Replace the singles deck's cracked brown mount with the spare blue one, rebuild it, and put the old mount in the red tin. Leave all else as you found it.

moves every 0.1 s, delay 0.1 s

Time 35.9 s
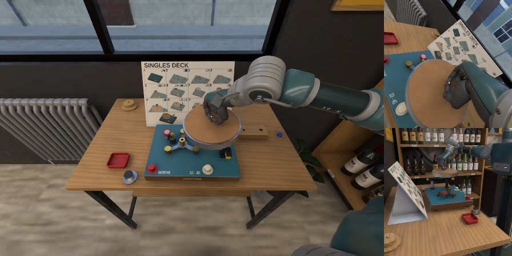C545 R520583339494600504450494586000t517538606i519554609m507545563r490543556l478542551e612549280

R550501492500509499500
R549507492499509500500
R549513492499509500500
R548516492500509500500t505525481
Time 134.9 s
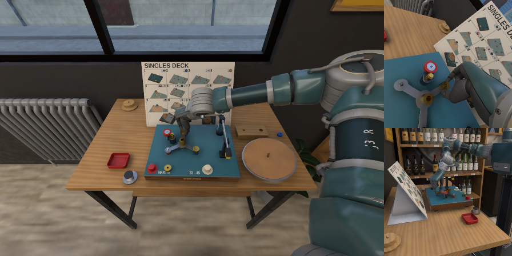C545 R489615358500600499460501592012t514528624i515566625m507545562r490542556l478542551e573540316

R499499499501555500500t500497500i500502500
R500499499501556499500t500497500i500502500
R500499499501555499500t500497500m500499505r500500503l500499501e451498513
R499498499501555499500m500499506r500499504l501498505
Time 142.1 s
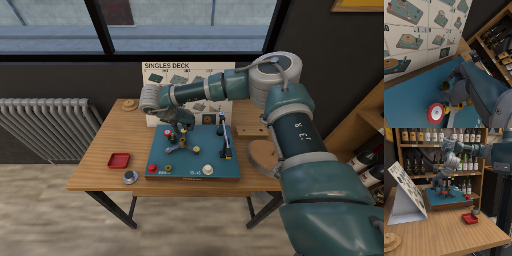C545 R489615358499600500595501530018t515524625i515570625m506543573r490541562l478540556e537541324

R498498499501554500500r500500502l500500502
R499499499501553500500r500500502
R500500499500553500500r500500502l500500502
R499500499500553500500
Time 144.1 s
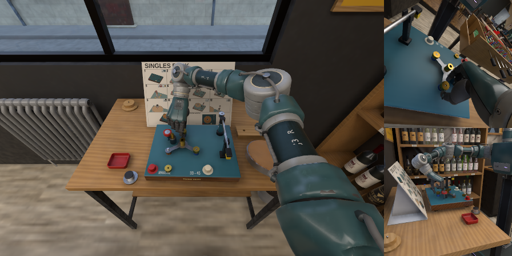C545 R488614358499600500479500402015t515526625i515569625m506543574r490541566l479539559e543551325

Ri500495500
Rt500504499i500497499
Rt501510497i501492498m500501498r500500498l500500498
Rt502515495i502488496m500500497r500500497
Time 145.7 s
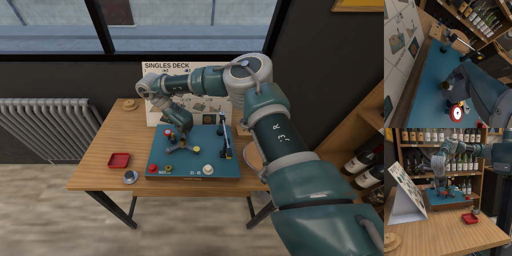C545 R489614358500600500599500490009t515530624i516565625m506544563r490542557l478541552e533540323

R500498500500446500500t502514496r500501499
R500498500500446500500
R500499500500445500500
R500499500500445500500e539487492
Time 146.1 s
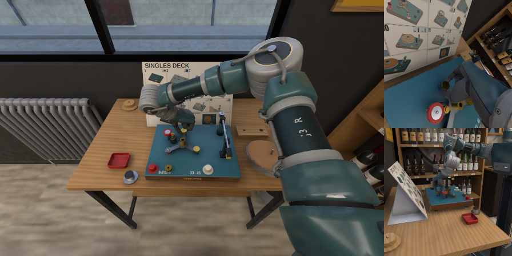C545 R489614358500600500576501565009t515530624i516564625m506545563r490543556l478542551e546533322

R500499500500446500500
R499499500500446500500
R499499500499446501500
R499500499499447501500e549516487
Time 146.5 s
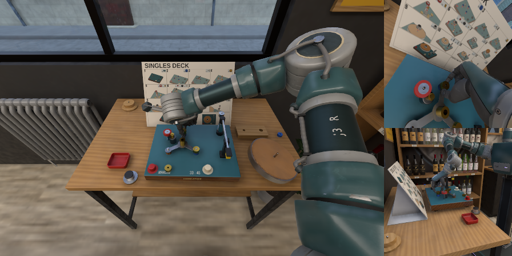C545 R489614358501600500505500600009t515530624i516564625m506545563r490543556l478542551e564531317

R499500499500451501500
R499500499500456501500
R499500499500469501500
R499500499500486501500
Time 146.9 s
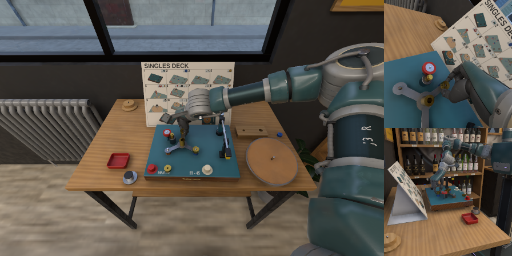C545 R489614358501600500441500581009t515530624i516565625m506545563r490543556l478542551e576535313

hold
hold
R499500499500500500500
R498500499500501500500t501509498i501492498
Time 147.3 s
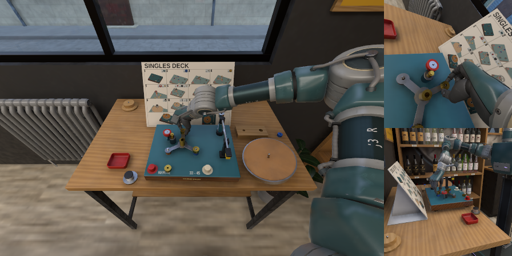C545 R489614358500600500436500577009t515530624i516564625m506545563r490543556l478542551e577535313

R498499499500506500500t500501500i500499500e502507501
R498500498500516500500t500499500i500501500e500517504
R499500498500534500500i500502500e491519509
R500500499500548499500t501499500i500502500
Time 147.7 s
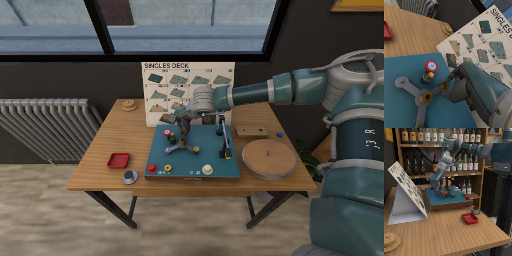C545 R489614358500600499450500586012t514528625i516566625m506545563r490543556l478542551e576540314

R499499499501554499500t501498500i500502500
R499498499502555499500t500497500i500503500
R500498499501555499500i500501500
R500499499501554499500t500497500m500499505r500500503l500499504e451499512
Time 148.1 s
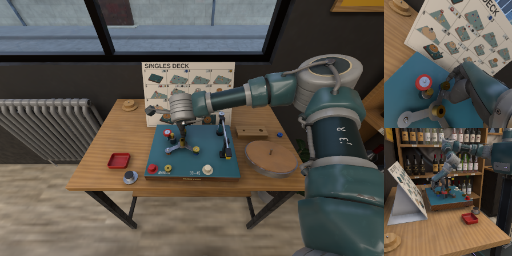C545 R489614358499600500524501597016t515526625i516569625m506545563r490543556l478542551e560542321

R500499498501554499500i499500500m500498507r500499504l500499503
R499498498501555499500m500498507r500498507l501498506e454504507
R499499498500555499500i500501500m500500506r500499504l500499503e456498503
R499499499500554499500m500501504r500501503l500500503e458493500
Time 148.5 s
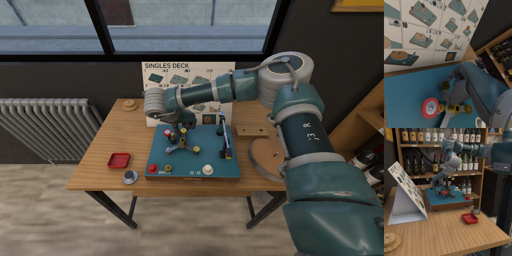C545 R489615358499600500586501551017t515524625i515569625m506542570r490541562l479540556e541541324

R499498499500554499500m500501503r500500502l500500502e464498499
R499498499501554499500l501499502
R499499499500554500500l501500501
R500500499500553500500r500499501l501500501
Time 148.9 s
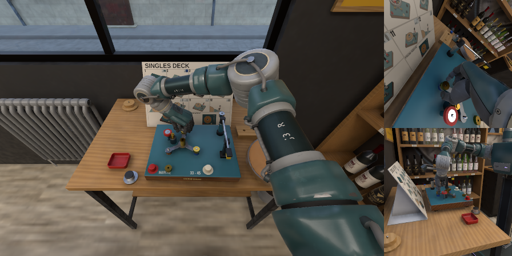C545 R489614358500600500596500473018t515524625i515570625m506543573r490541564l479539559e530544324

R500500499500553500500r500499501l500500501
R499500499501553500500r500499501
R499500499501553500500r500500501
R500500499500553500500e519507501
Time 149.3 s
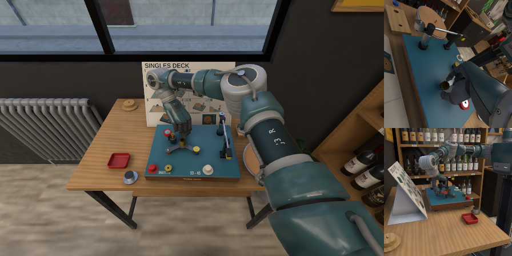C545 R488614358500600500549500413018t515523625i515570625m506543574r490540565l479539560e532551325

R500500499500554500500
R500499499501546500500
R500499499500525500500
hold
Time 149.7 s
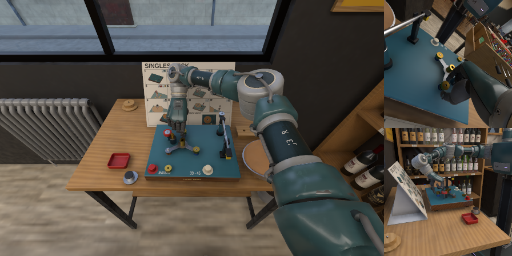C545 R488614358500600500481500402018t515523625i515570625m506543574r490540566l479539560e542551325

R498500498
hold
hold
R500499499501500500500
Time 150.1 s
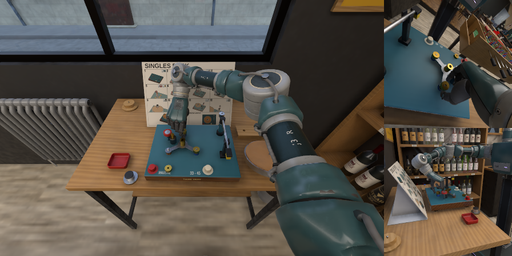C545 R488614358500600499479499402018t515523625i515570625m506543574r490540566l479539560e543551325

hold
Rt500503500i500498500
Rt500506500i500496500
Ri500496500
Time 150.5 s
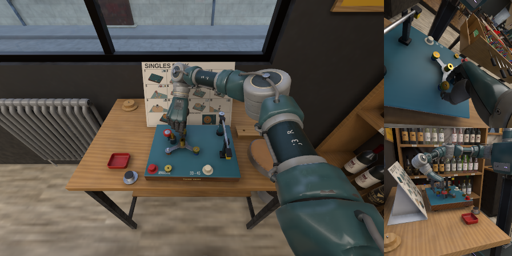C545 R488614358500600500479500402016t515525625i515569625m506543574r490540566l479539560e543551325

Rt500504500i500496500
Rt500502500i500499500
Rt500506498i500495498m500500499r500500499l500500499
R500500498500498500500m500500497r500500497l501500497
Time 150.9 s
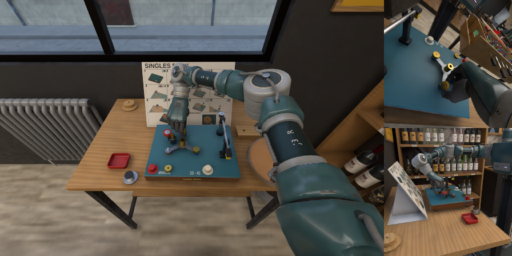C545 R488614358500600500479500402011t515528625i515566625m506543574r490540566l479539560e543551325

R500500498500480500500t501507498i501494499
R500499498500458500500m500500497r500500497l501500497
R499499498500447500500m500500497r500500497l500500498
R500499498500446499500t501507499m500500497r500500497l500500498
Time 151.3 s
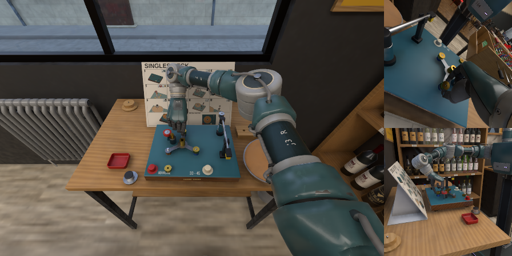C545 R488614358499600500519500402010t515529624i516565625m507543570r490540562l479539556e533551325

R501498498500446499500t500508498i501492498m500500497r500500497l500500498
R501498499500445499500t500509498i501491498m500500497r500500497l501501498
R501499499500445499500t500510497i501490497m500500497l501501498e498482498
R501499499500445500500t501511497i501489497r500501498l500501498
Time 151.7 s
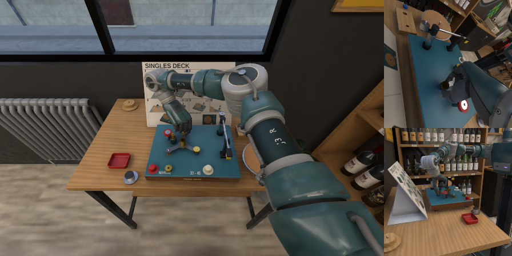C545 R489614358499600500584500446009t515530624i515565625m507543566r491540559l479540553e530545324

R501499499499445500500t502512496i502487496m500501498
R500499500499446500500t502514496i502487496
R500499500500446500500r499501499l500501499
R500499500500446500500m500501499
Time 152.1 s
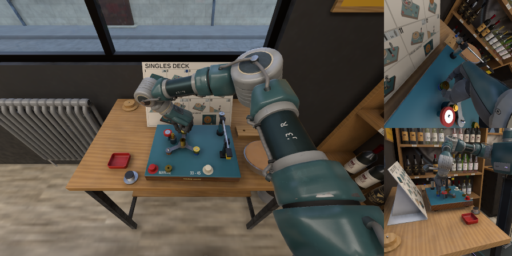C545 R489615358499600499597501524009t514530624i515564625m507544564r491541557l479540552e538537323

R500499500500446500500e533483494
R500499500500446500500r500502499
R500499500500445500500
R499500500500445500500
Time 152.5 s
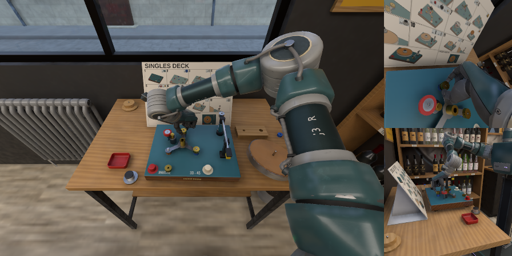C545 R489614358500600499550501587010t514530624i515564625m507545563r490542556l478541551e554532320

R499500499500447501500
R498500499500448501500e547511487
R499500499500451501500
R499500499499455501500
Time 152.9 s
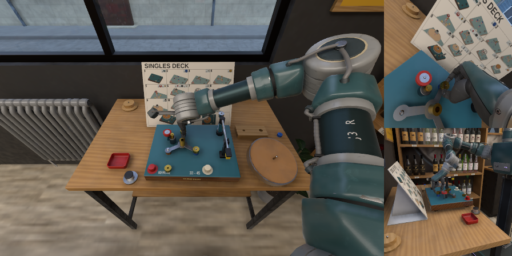C545 R489614358500600500474500596010t514530624i515564625m507545563r490543556l478541551e572534315

R499500499500463500500
R499500499500479501500
R499500499500493501500
hold
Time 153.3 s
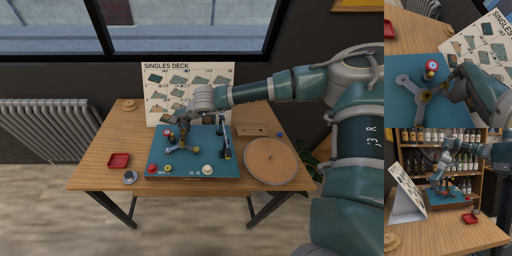C545 R489614358500600500436500577010t514530624i515564625m507545563r490543556l478541551e577534313

hold
hold
R499498499e502504500
R499496499e503506500
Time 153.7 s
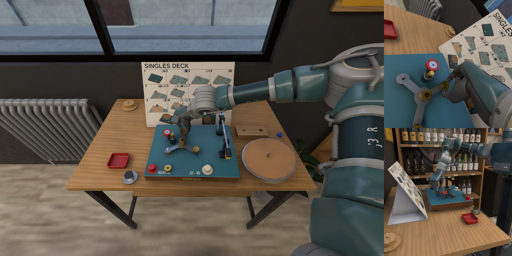C545 R489614359500600500436500576010t514530624i515564625m507545563r490543556l478541551e577535313

R499495499e505506499
R498494498e504505499
R499495498e503504499
R499497499e501502500
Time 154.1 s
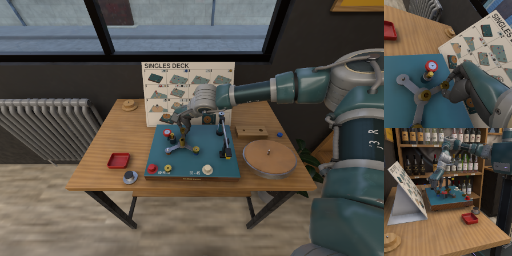C545 R489612358500600500436500576010t514530624i515564625m507545563r490543556l478541551e578537312

hold
hold
hold
hold
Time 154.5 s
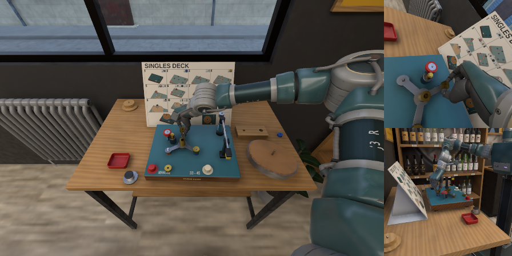C545 R489612358500600500436500577009t515530624i515564625m507545563r490543556l478541551e579537312

hold
R500497499
R500494498
R499488497500503500500
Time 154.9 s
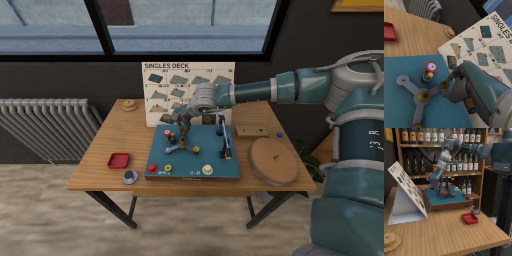C545 R489611358500600500436500577009t515530624i515564625m507545563r490543556l478541551e579536312

R498484493500507500500
R497486481500514500500
R497493469500521499500
R497498460500528499500
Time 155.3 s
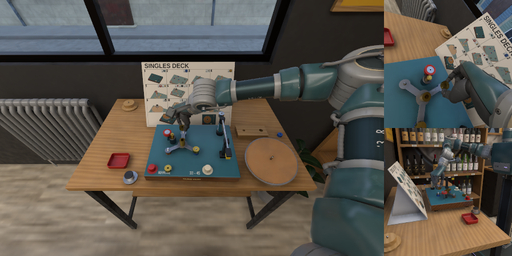C545 R488606353499600499448500585009t515530624i515564625m507545563r490543556l478541551e578534311

R496501455500533500500
R496504453500536500500e465491513
R496507453500537499500e454492516
R496510454501536499500
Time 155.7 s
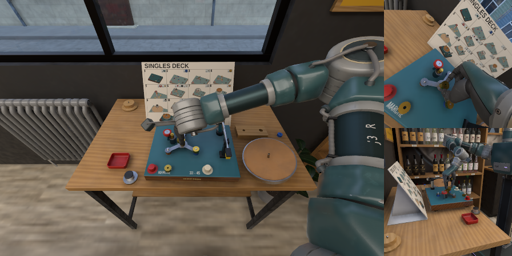C545 R488607335499600499494500600009t515530624i515564625m507545563r490543556l478541551e565530317

R497514456500533499500
R498519466499525499500
R499522478499516499500
R500520489500508499500
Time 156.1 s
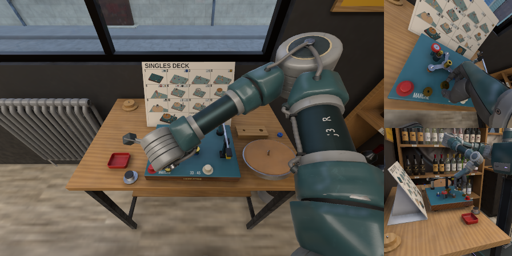C545 R487614319499600500535500594009t515530624i515564625m507545563r490543556l478541551e549535322

R500515495
R499508498499500499500
hold
hold
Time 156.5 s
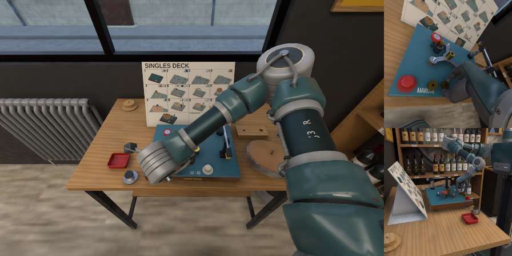C545 R487619318500600500540500592009t515530624i515564625m507545563r490543556l478541551e546538323

R499501498500500500500
hold
hold
hold
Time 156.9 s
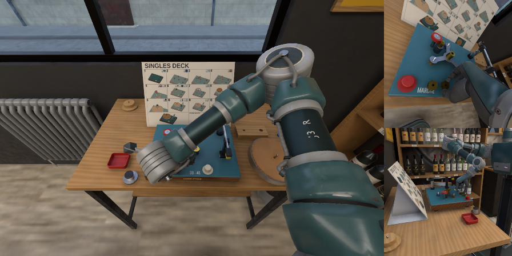C545 R487619318500600500540500592009t515530624i515565625m507545563r490543556l478541551e546538323

Rt501508498i501492498
Rt500501500i500499500
Rt500499500i500501500
Rt500499500i500502500
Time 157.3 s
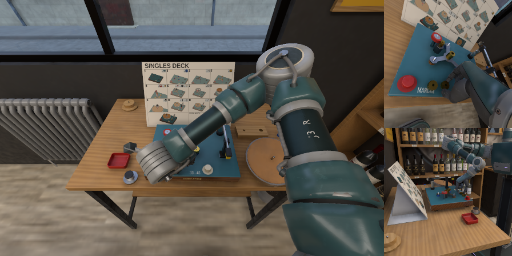C545 R487619318500600500540500592011t515529624i515565625m507545563r490543556l478541551e546538323

Rt500498500i500502500
Rt500497500i500503500
Rt500496500i500504500
Rt500495500i500504500
